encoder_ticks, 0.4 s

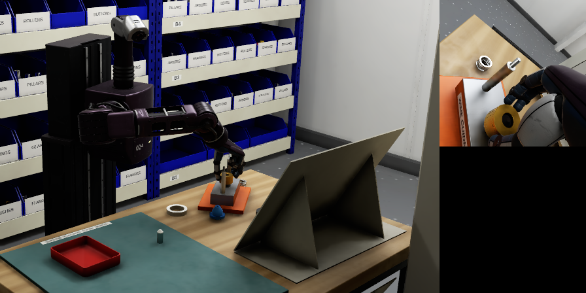R joints 121 60 -111 104 119 -58 -23, 476 -178 75, 0 -1 -100, 48 88 0, 38, tips 14 13 104, 20 63 105, 5 64 105, -9 35 47, -18 35 43. Torso joints 504. Base. Camera 1175 -1877 759, -37 87 -31, 91 40 4
3425,2735,783,3236,3405,1388,1782,38,14,13,104,20,63,105,5,64,105,-9,35,47,-18,35,43,504,0,0,2048

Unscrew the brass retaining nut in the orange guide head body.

3570,2701,651,3424,2996,1383,2643,39,13,13,104,20,65,105,5,65,105,-9,34,51,-18,34,46,504,0,0,2048
